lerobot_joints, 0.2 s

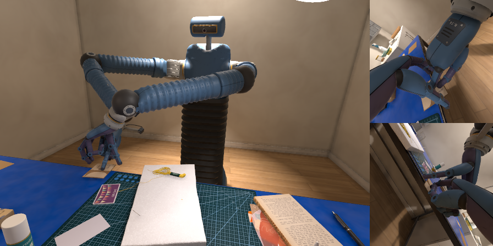R joints 108 53 -123 110 12 -47 84, 831 -308 736, 43 -15 -89, 88 27 39, 0, tips 35 90 107, 30 119 142, 5 31 67, -9 29 61. L joints 97 -3 -99 51 -63 51 141, 870 -284 773, 0 0 -100, -11 99 0, 90, tips 15 11 144, 23 -94 142, 6 -93 142, -9 -31 71. Torso joints 238. Camera 1411 101 1103, -94 -17 -29, -19 98 3
{"right_j1.pos": 108.1, "right_j2.pos": 53.4, "right_j3.pos": -123.2, "right_j4.pos": 109.6, "right_j5.pos": 12.2, "right_j6.pos": -46.6, "right_j7.pos": 83.6, "right_grip.pos": 0, "right_thumb_x.pos": 34.6, "right_thumb_y.pos": 90.2, "right_thumb_z.pos": 106.9, "right_index_x.pos": 29.8, "right_index_y.pos": 118.5, "right_index_z.pos": 142.3, "right_middle_x.pos": 5.2, "right_middle_y.pos": 30.8, "right_middle_z.pos": 67.4, "right_ring_x.pos": -9.0, "right_ring_y.pos": 28.5, "right_ring_z.pos": 61.5, "left_j1.pos": 97.2, "left_j2.pos": -3.4, "left_j3.pos": -99.1, "left_j4.pos": 50.6, "left_j5.pos": -62.8, "left_j6.pos": 51.1, "left_j7.pos": 140.8, "left_grip.pos": 77, "left_thumb_x.pos": 14.9, "left_thumb_y.pos": 11.2, "left_thumb_z.pos": 143.6, "left_index_x.pos": 23.3, "left_index_y.pos": -93.8, "left_index_z.pos": 142.1, "left_middle_x.pos": 6.3, "left_middle_y.pos": -93.4, "left_middle_z.pos": 142.0, "left_ring_x.pos": -9.0, "left_ring_y.pos": -31.4, "left_ring_z.pos": 70.5, "t1.pos": 237.7}

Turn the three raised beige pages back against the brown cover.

{"right_j1.pos": 108.3, "right_j2.pos": 53.2, "right_j3.pos": -123.4, "right_j4.pos": 109.5, "right_j5.pos": 12.9, "right_j6.pos": -46.5, "right_j7.pos": 83.1, "right_grip.pos": 0, "right_thumb_x.pos": 35.3, "right_thumb_y.pos": 89.6, "right_thumb_z.pos": 107.3, "right_index_x.pos": 30.4, "right_index_y.pos": 115.6, "right_index_z.pos": 143.3, "right_middle_x.pos": 5.1, "right_middle_y.pos": 30.8, "right_middle_z.pos": 67.3, "right_ring_x.pos": -9.0, "right_ring_y.pos": 28.5, "right_ring_z.pos": 61.4, "left_j1.pos": 97.1, "left_j2.pos": -3.5, "left_j3.pos": -99.3, "left_j4.pos": 50.6, "left_j5.pos": -62.8, "left_j6.pos": 51.0, "left_j7.pos": 141.1, "left_grip.pos": 77, "left_thumb_x.pos": 14.3, "left_thumb_y.pos": 11.3, "left_thumb_z.pos": 144.1, "left_index_x.pos": 23.3, "left_index_y.pos": -93.9, "left_index_z.pos": 142.1, "left_middle_x.pos": 6.3, "left_middle_y.pos": -93.4, "left_middle_z.pos": 141.9, "left_ring_x.pos": -9.1, "left_ring_y.pos": -31.5, "left_ring_z.pos": 70.5, "t1.pos": 237.3}
